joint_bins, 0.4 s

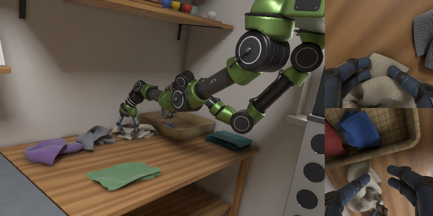R joints -17 25 95 -21 -77 -154, 671 -90 136, 14 -1 -99, -97 21 -14, 28, tips 0 -23 146, 12 22 146, -12 22 147. L joints -14 48 42 -28 -69 -123, 753 96 41, -7 -6 -100, 78 62 -9, 28, tips 0 23 145, 12 -22 147, -12 -22 147. Torso joints 588. Base. Camera -286 1082 533, 63 -74 -23, -74 -66 13

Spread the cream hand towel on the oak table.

128 128 128 128 128 128 57 128 128 128 128 128 128 128 128 128 129 135 109 129 137 131 69 128 130 128 128 127 128 128 127 128 128 128 128 128
